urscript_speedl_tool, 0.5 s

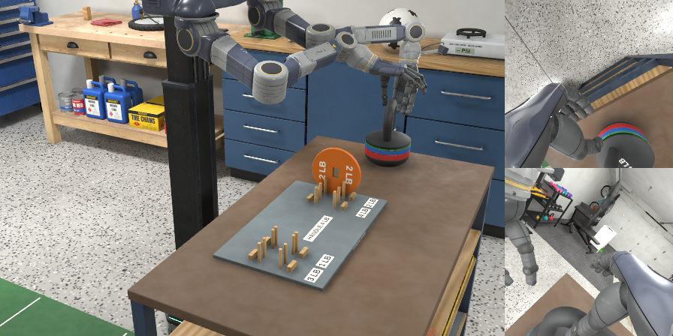R 446 527 1664, 39 91 -10, 89 -41 -21, 96, tips 15 -12 123, 21 106 124, 4 106 125, -13 107 122, -28 104 102. L 483 594 1763, -32 61 -72, -25 -79 -56, 40, tips 15 -20 125, 21 -75 126, 4 -74 125, -12 -75 121, -28 -76 110. Base. Camera 729, -1 41 91, 100 2 0

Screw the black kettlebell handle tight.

speedl(in_tool([-0.126, 0.066, 0.032, 0.00, 0.00, 0.00]), a=5) # right
rq_move(0) # right
set_thumb([-0.001, 0.007, 0.001]) # right
set_index([0.000, 0.000, 0.000]) # right
set_middle([0.000, 0.000, 0.000]) # right
set_ring([0.000, 0.000, 0.000]) # right
set_little([0.000, 0.000, 0.000]) # right
speedl(in_tool([0.002, -0.003, -0.001, 0.00, 0.00, 0.00]), a=5) # left
rq_move(149) # left
set_thumb([0.000, 0.000, 0.000]) # left
set_index([0.000, 0.000, 0.000]) # left
set_middle([0.000, 0.000, 0.000]) # left
set_ring([0.000, 0.000, 0.000]) # left
set_little([0.000, 0.000, 0.000]) # left
set_base([0.000, 0.000, 0.000])
